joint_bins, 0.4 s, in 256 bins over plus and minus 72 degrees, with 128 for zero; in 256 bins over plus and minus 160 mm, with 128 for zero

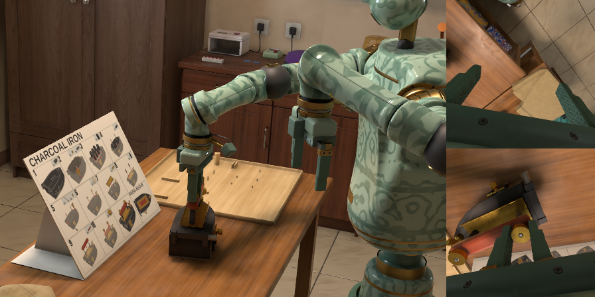R joints 90 -14 -89 44 116 -105 107, 539 88 940, 1 0 -100, 28 96 0, 24. L joints -18 96 50 131 -117 130 -163, 314 363 1117, 0 -1 -100, -30 96 -1, 110. Torso joints 326. Base. Camera 500 1714 1635, -1 -94 -33, -100 -1 6

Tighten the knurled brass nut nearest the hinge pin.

127 128 132 128 126 125 103 86 128 128 128 128 128 129 128 255 128 128 128 128
